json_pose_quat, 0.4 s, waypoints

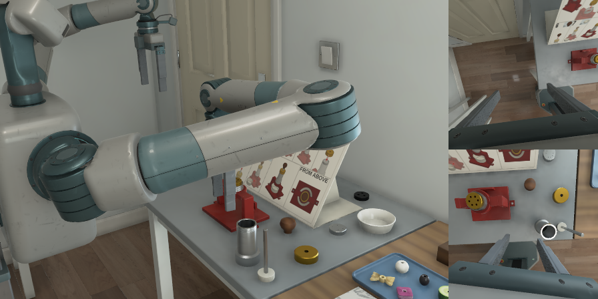R 434 -110 138, 0 1 -100, -21 -98 -1, 74. L 514 425 322, 0 0 -100, 0 -100 0, 128. Base. Camera -114 -998 651, 50 79 -35, 84 -54 -4
{"right": {"position": [0.434, -0.110, 0.138], "rotation": [0.003, -0.994, 0.106, -0.001], "gripper": 0.074}, "left": {"position": [0.514, 0.425, 0.322], "rotation": [0.001, 1.000, 0.000, 0.000], "gripper": 0.128}, "base": [0.000, 0.000, 0.000]}

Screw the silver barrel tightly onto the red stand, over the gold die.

{"right": {"position": [0.437, -0.110, 0.137], "rotation": [0.003, -0.994, 0.107, 0.000]}, "left": {"position": [0.518, 0.425, 0.320], "rotation": [0.001, 1.000, 0.001, -0.001]}, "base": [-0.025, 0.001, 0.000]}
